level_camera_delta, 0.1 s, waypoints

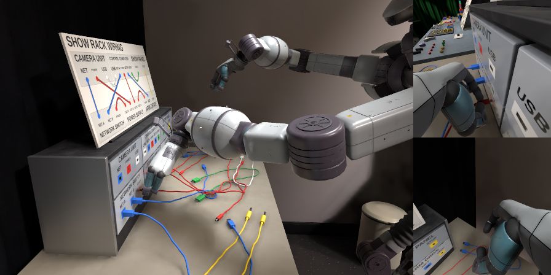R 34 134 1311, -46 88 -13, -27 0 96, 21, tips 24 29 134, 25 87 135, 9 54 92. L -187 395 810, -43 90 6, 7 -4 100, 0, tips 23 -45 133, 27 -70 135, 9 -56 80. Base. Camera 1275, 0 26 97, 100 1 0

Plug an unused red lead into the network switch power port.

R499501500500500500501t500500501m500499501 L496500500500499500501t506476486i506525482m500500499 B500500500
